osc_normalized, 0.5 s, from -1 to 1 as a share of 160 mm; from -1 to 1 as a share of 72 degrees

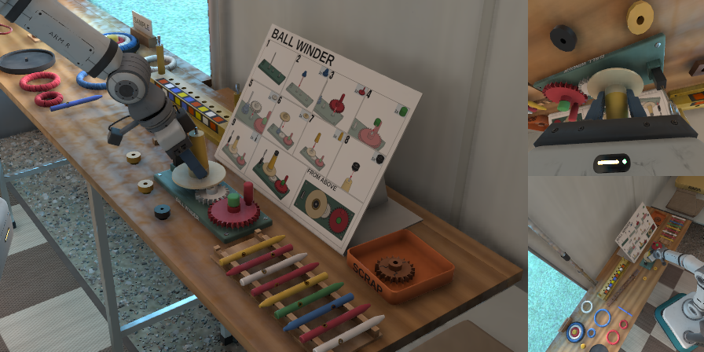R 565 42 63, 48 10 -87, -18 98 1, 39. Base. Camera 536 -1147 745, 11 85 -51, 99 -13 0

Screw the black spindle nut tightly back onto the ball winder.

[0.002, 0.000, -0.003, -0.001, -0.001, 0.000, -0.05, 0.000, 0.000, 0.000]
